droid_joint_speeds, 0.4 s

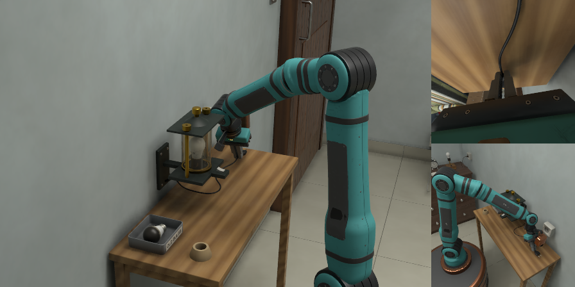R joints 51 4 119 -31 49 73, 382 -537 775, -18 -41 -90, 96 -27 -7, 6. Camera 335 1326 1662, 6 -91 -41, -100 -7 1

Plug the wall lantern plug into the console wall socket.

[-0.09, -0.20, 0.02, -0.29, -0.09, -1.41, 0.96]
